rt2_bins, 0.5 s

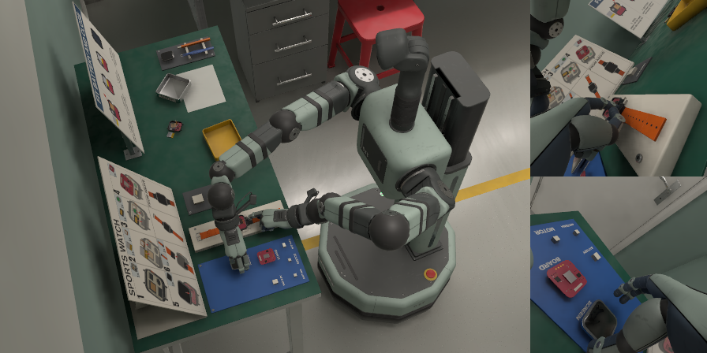R 584 115 44, 3 1 -100, 10 99 1, 62, tips 12 2 105, 20 76 105, 5 76 106, -8 34 55. L 480 40 10, 32 -17 -93, -84 41 -36, 0, tips 28 -65 79, 24 -92 102, 5 -34 53, -9 -32 49. Base. Camera 702 841 1647, -15 -50 -85, -92 38 -6

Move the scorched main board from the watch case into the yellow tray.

0 128 128 128 128 128 128 69 129 119 127 122 138 127 128 97 101 128 128 128 128 128 128 128 128 128 255 128 128 128 128 128 128 128 128 128 128 128 128 128 128 128
